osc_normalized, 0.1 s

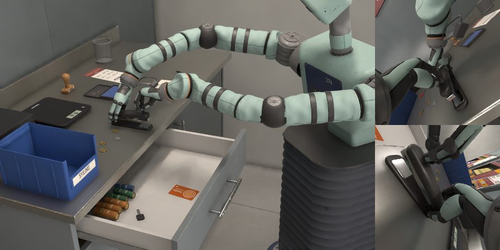R 732 -315 165, 29 -14 -95, 67 73 10, 24, tips 13 21 104, 18 57 105, 4 58 105. L 661 -248 207, 33 -32 -89, -64 62 -46, 0, tips 12 -46 101, 20 -39 102, 3 -40 104. Camera 1028 1102 889, -32 -82 -47, -92 38 -4

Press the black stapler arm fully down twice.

[-0.002, 0.002, 0.002, 0.000, 0.000, 0.000, 0.78, 0.000, 0.000, 0.000, 0.000, 0.000, 0.000, 0.000, 0.000, 0.000, -0.001, 0.006, -0.034, 0.000, 0.000, 0.000, 1.00, 0.000, 0.000, 0.000, 0.000, 0.000, 0.000, 0.000, 0.000, 0.000]
